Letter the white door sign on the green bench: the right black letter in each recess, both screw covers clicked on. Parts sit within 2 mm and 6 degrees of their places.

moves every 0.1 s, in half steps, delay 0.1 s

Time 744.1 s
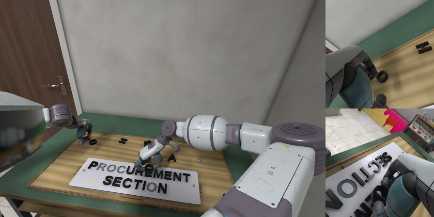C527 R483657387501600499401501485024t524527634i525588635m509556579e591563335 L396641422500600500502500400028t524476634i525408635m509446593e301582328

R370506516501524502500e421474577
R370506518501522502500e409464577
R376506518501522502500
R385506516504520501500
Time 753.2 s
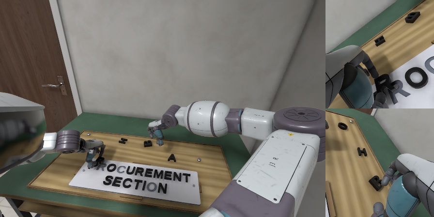C527 R496641423500600499443501582027t524525633i525591635m509554593e594553330 L420659396500600501486501401024t524473634i525413635m509444578e306594332

L507518490
L501518498
R500500500 L499510502499500502500
L500502500
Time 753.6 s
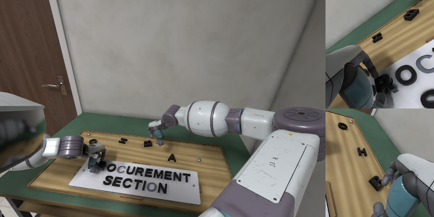C527 R496641423500600500443500582027t524525633i525591635m509554593e594553330 L422662394500600500489500401024t524473634i525413635m509444578e307596333

hold
L500500500
hold
hold
L500502500
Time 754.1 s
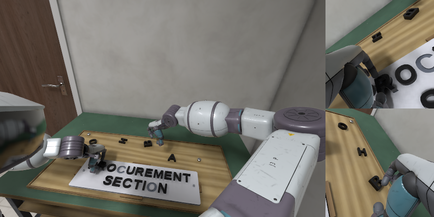C527 R496641423500600500443500582027t524525633i525591635m509554593e594553330 L422662394499600500489500401024t524473634i525413635m509444578e308596333

L500506500
L500510500
L500512500
L500512500
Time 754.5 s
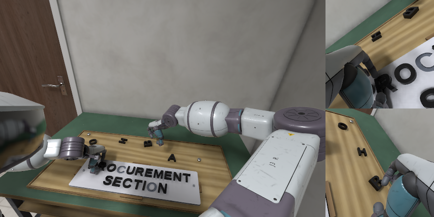C527 R496641423500600500443500582027t524525633i525591635m509554593e594553330 L422664394500600500489500401024t524473634i525412635m509444578e308597333

hold
hold
hold
L501506498t501491497i502510497m500500501
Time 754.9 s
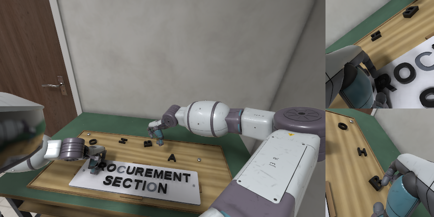C527 R496641423500600500443500582027t524525633i525591635m509554593e594553330 L422664394500600500489500401024t524473634i525413635m509444578e308597333

L501508498500502500500t501489497i502512496
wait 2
Lt500491497i501509497
L500504500t500497499i500503499
Lt500501500i500499500
L500500500
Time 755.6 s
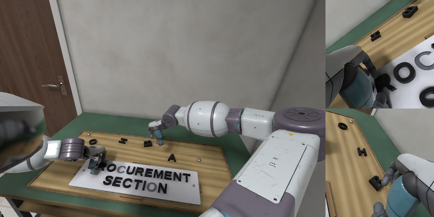C527 R496641423500600500443500582027t524525633i525591635m509554593e594553330 L422665394500600500488500401024t524473634i525412635m509444579e308597333

L500488500t500502500i500499500
L499474504t500502500i500498500e497478503
L491470516500506500500t500503501i500496500m500501504e490472497
L479472536500516500500t500502500m500500507
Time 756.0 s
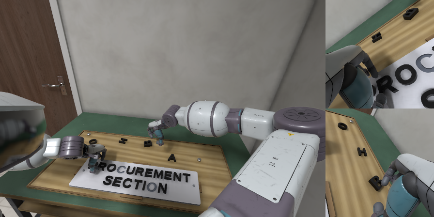C527 R496641423500600500443500582027t524525633i525591635m509554593e594553330 L421660395499600500486500401028t524475634i525410635m509445580e307594333

L461482564498530499500i499497500m500500507
L446484591498542499500m500500507
L438490605501548498500m500501506e480468482
L435494610501548498500m500501505e490470493
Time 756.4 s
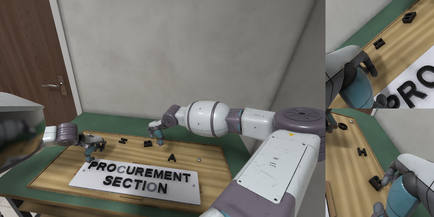C527 R496641423500600500443500582027t524525633i525591635m509554593e594553330 L412657412499600499460499408030t524476634i524407635m509445590e303588329

L438500605501546498500m500500503e504468509
L444502598501544498500e511478518
L448504593501540498500e521494527
L446510591501540498500
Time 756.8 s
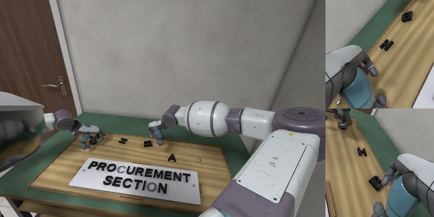C527 R496641423500600500443500582027t524525633i525591635m509554593e594553330 L400658433499600499433499426030t524476634i524407635m509445592e305584333

L455514576502534501500
L468520551502524501500
L486520525502514501500
L493520508
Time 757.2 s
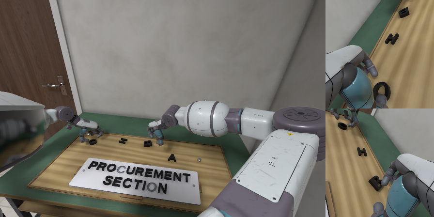C527 R496641424500600500443501582027t524525633i525591635m509554593e594553330 L393661445500600499420499440030t524476634i524407635m509445592e310589338

L500514500
hold
hold
L500502500
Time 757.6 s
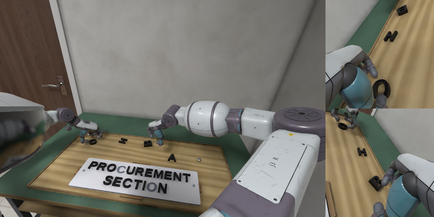C527 R496641423500600500443500582027t524525633i525591635m509554593e594553330 L393663445500600500420500440030t524476634i524407635m509445592e311590338

hold
hold
L501502498
L499506498
L499510498
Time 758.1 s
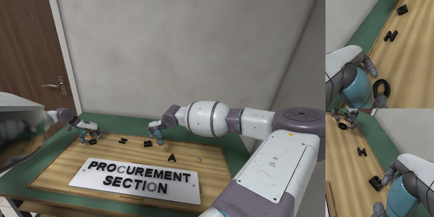C527 R496641423500600500443500582027t524525633i525591635m509554593e594553330 L393663445499600500420500440030t524476634i524407635m509445592e311590338

L500510500
L500510500
L500508500
hold
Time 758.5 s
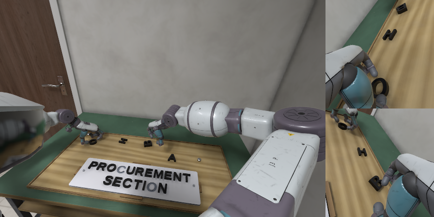C527 R496641423500600500443500582027t524525633i525591635m509554593e594553330 L392666445499600500420500440030t524476634i524407635m509445592e311591338

hold
hold
Lt500497500i501504500
Lt500495500i501505500
Li501505500
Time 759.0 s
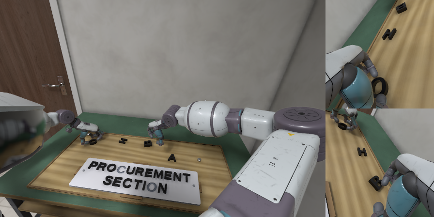C527 R496641423500600500443500582027t524525633i525591635m509554593e594553330 L393666445499600500420500440026t524474634i525410635m509445592e311591338

Lt499496500i500505500
Lt500500499i500501499
Lt500498499i500503499m500500499
Lt501496498i501505498m500501496
Lt501495498
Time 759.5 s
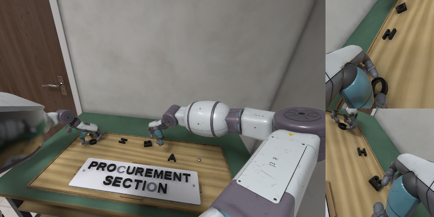C527 R496641423500600500443500582027t524525633i525591635m509554593e594553330 L393666445499600500420500440025t524473634i525412635m509445592e311591338

Lt500494498i501506498m500500496
Lm500500496
Lm500500496
Lm500500496
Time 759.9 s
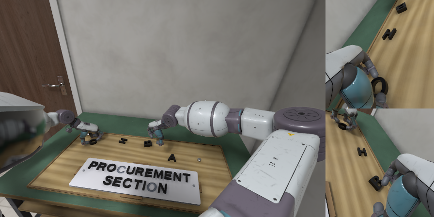C527 R496641423500600500443500582027t524525633i525591635m509554593e594553330 L393666445499600500420500440024t525473633i525411635m509446587e311591338

hold
L500494500m500500496
L500480500e499484502
L508470494500498500500
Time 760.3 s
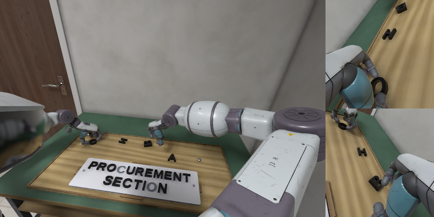C527 R496641423500600500443500582027t524525633i525591635m509554593e594553330 L393665445499600500420500440024t524473633i525411635m509446582e311590338

L523466484500492500500m500499498
L548474464498486499500
L575480445500478500500
L594488429500474500500
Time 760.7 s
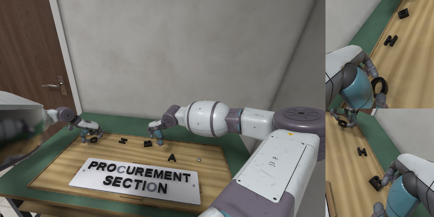C527 R496641423500600499443501582027t524525633i525591635m509554593e594553330 L399659440500600499424499435025t524473633i525411635m509445579e309585337

L604490422500472500500e504482507
L607492421500470500500e514490517
L607492421501470498500e524502524
L606494423499470498500
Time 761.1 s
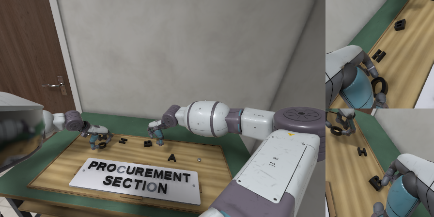C527 R496641423500600499443501582027t524525633i525591635m509554593e594553330 L418657425499600500438499422025t524473633i525411635m509445579e310583338

L604496422498468499500
L604498422498468499500e559524548
L607500421500470500500e571520556
L607502421500470500500
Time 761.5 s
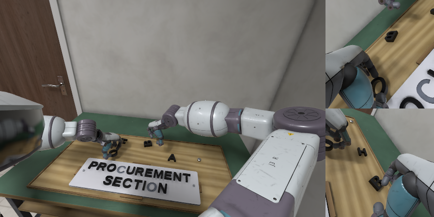C527 R496641423500600499443501582027t524525633i525591635m509554593e594553330 L442656407500600499460500409025t524473633i525411635m509445579e323588349

L607502421500470500500
L606504423499470502500e613530562
L607506421499470502500e628530560
L607506421499470502500e638532555
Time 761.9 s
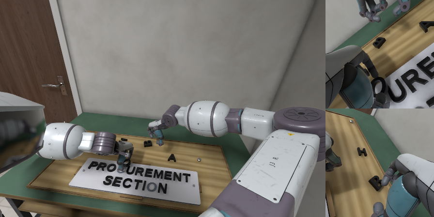C527 R496641423500600499443501582027t524525633i525591635m509554593e594553330 L462657392501600500478500402025t524473633i525411635m509445579e339593358

L605510418498470501500e647540547
L602510423499470502500e650540537
L594508429499472502500e643538523
L578508441499478502500e618520516
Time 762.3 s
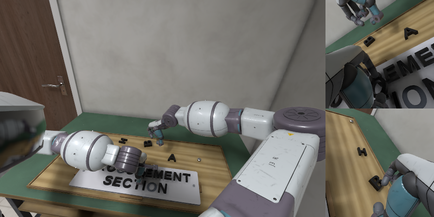C527 R496642423500600499443501582027t524525633i525591635m509554593e594553330 L483658375501600500500500400025t524473633i525411635m509445579e368601368

L554508459500486500500e585490515
L528514477500492500500e549480510
L508516494e520490504
L500516500
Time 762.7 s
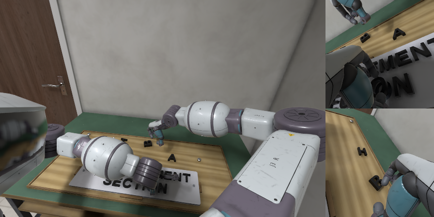C527 R496641423500600500443500582027t524525633i525591635m509554593e594553330 L495660366501600501513501401025t524473633i525411635m509445579e388601371

hold
hold
hold
hold
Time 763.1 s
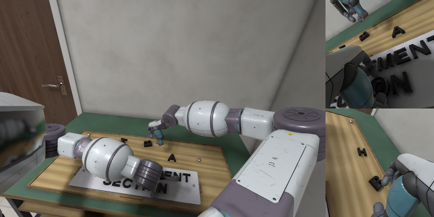C527 R496641424500600500443500582027t524525633i525591635m509554593e594553330 L495662366501600500512500401025t524473633i525411635m509445579e388602371

L501502498
L501504498500498500500
L500508500
L502510501
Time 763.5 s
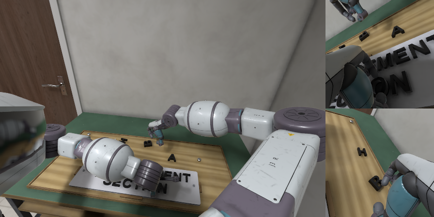C527 R496641423500600500443500582027t524525633i525591635m509554593e594553330 L495663366501600500513500401025t524473633i525411635m509445579e388603371

L500512500
L500512500
L500510500
hold
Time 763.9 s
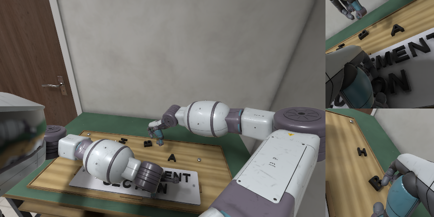C527 R496641423500600500443500582027t524525633i525591635m509554593e594553330 L495665366501600500513500401025t524473633i525411635m509445579e388604371

hold
L500502500
L499500502
L499500502500498500500
L499500502500496500500
L499502502
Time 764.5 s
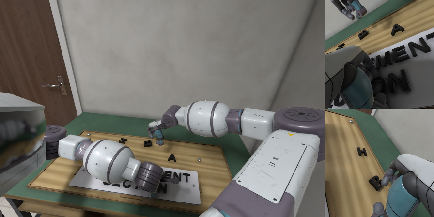C527 R496641423500600500443500582027t524525633i525591635m509554593e594553330 L495665366501600500514500401025t524473633i525411635m509445579e388605370

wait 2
L499506502t501491498i501510497
L499510502t501489497i501512496m500499500
Li502512496
hold
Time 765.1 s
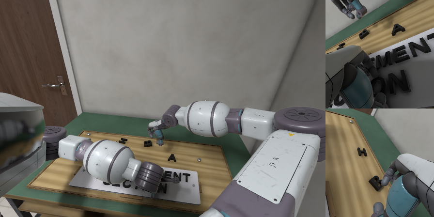C527 R496641423500600500443500582027t524525633i525591635m509554593e594553330 L496665366501600500515500401025t524473633i525411635m509444579e388605370

hold
R514504489500492500500t500498501i499502501 L499506502t501494499i501506499
R533508474502484501500 L499504502t499500500i499500500
R562514453502472501500 L500502500499498502500t500501500
R585518437500460500500i500501500e556532423 L500500500i499498500
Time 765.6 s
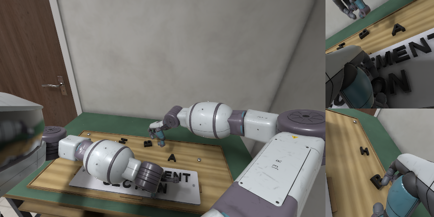C527 R500642420500600501436500577030t524523634i524592636m509554593e600556323 L495665366501600500515500401025t524474634i525411635m509444579e389605370

R598522429500454500500e559536411 L502488501t500501500e501488502
R599522425500452500500 L498474501t500502500i500498500e497480503
R600522423498452499500 L483468510m500501505e480478503
R599522425498452501500 L463474518500502500500t500501500i500499500m500500507e456478502
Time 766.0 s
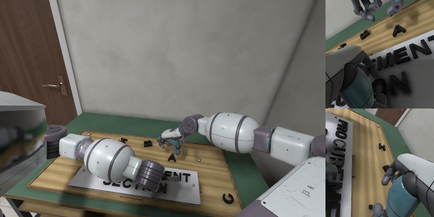C527 R518646407501600502417500556030t524523634i524593636m509554593e609562308 L495662366500600500516500401028t524475633i525410635m509444579e389603371

R599524425496452501500 L433482537m500500507e420476497
R599524425496452499500 L408488552498504499500m500500507e389472488
R599524425498450499500 L392486562498504499500m500501506e371468479
R599524425498450499500 L386482563500504500500m500501505e369466472
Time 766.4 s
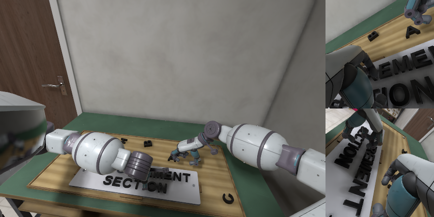C527 R539651390500600501403499524031t524523634i524593636m509554593e616569291 L483658373500600500514500401029t524476633i525409635m509445588e373598370

R600524423496450499500 L386482563500504500500e371466464
R602522423497452497500 L388480563500504500500e376466455
R603518426499452498500 L388476563500504500500e382466449
R601516425497452497500 L386476561500504500500e390470443
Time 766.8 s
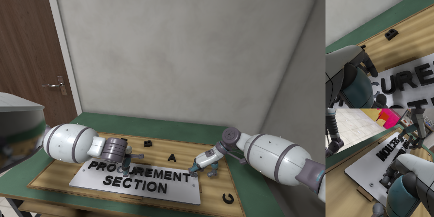C527 R562657372499600502401500484031t524523634i524593636m509554593e620574276 L456654388500600500510500401028t524476633i525409635m509446592e340589360

R594514429497454497500 L386478561500504500500e397474439
R583510439497460497500 L388476563502504501500e404470437
R561518455497470497500 L388478563500504500500e413472435
R539522472496480499500 L386478563500504500500e421474435
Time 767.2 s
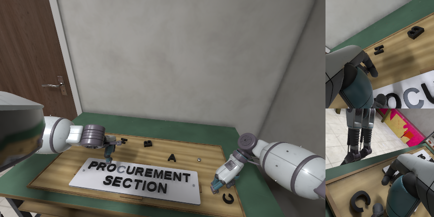C527 R581659358499600502411500455031t524523634i524593636m509554593e621575269 L433649401500600500507500400028t524476633i525409635m509446592e319583346

R520524487 L385478564500504500500
R507522496 L388478563500504500500
R500512500499500498500 L396478557502504501500e449484446
R500504500 L406482550e458482452
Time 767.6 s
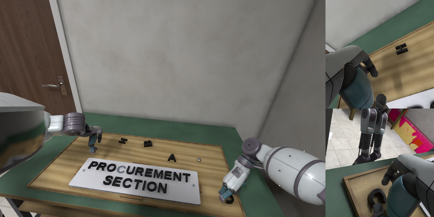C527 R584664355499600500413499450031t524523634i524593636m509554593e621576269 L409644415500600499504499400028t524476633i525409635m509446592e305579333

L433486537500502500500
L458490523500502500500
L482498511
hold
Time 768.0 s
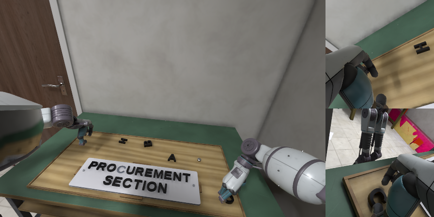C527 R584664355500600500413500450031t524523634i524593636m509554593e621576269 L396641422500600499502499400028t524476633i525409635m509446592e301577329

hold
hold
R502502501
R504506501
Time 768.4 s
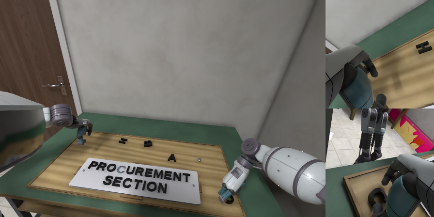C527 R585664355500600500413500450031t524523634i524593636m509554593e621576270 L396641422500600500502500400028t524476633i525409635m509446592e301577329

R502510501500498500500
R500512500
R500510500
R500506500
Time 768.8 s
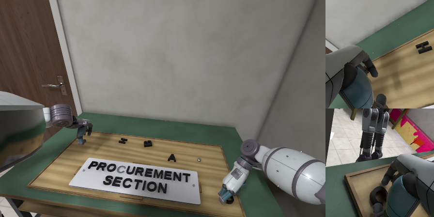C527 R585666356499600500414500449031t524523634i524593636m509554593e621576270 L396641422500600500502500400028t524476633i525409635m509446592e301577329

hold
hold
R500500500
hold
hold
R501502498500502500500
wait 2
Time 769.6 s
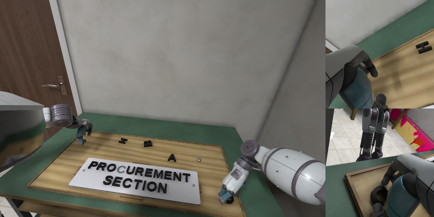C527 R585667355500600500414500450031t524523634i524593636m509554593e621576270 L396641422500600500502500400028t524476633i525409635m509446592e301577329

hold
Rt500504499i500497499
Rt500505499i501495499
hold
Ri501496500
